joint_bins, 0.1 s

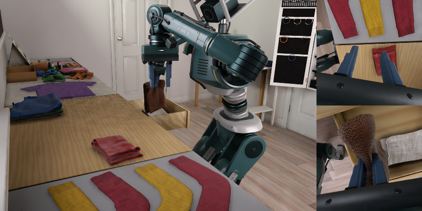R joints 48 119 -66 136 88 -60 9, 250 -444 935, 14 -5 -99, 23 -97 8, 12. L joints 116 70 -87 113 110 -113 -42, 359 327 1125, -1 2 -100, 100 0 -1, 41. Torso joints 385. Base. Camera 519 1219 1337, -16 -94 -30, -99 17 1

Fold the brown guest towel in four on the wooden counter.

131 131 136 127 139 121 123 15 128 128 128 128 128 128 128 95 128 128 128 128
